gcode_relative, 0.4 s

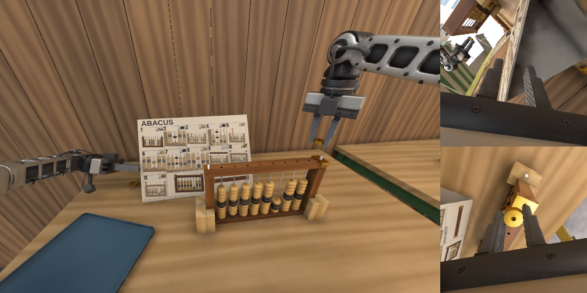R 560 -124 255, 0 0 -100, -45 -89 0, 25. L 457 443 110, 36 -92 -18, 77 40 -49, 30. Base. Head 17 27. Camera 127 27 422, 85 27 -45, 30 -95 0

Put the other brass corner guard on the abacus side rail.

T1 G91 G1 X0.0 Y0.0 Z0.0 A0.0 B0.0 C0.0 S0.4
T2 G91 G1 X9.4 Y-20.1 Z-4.4
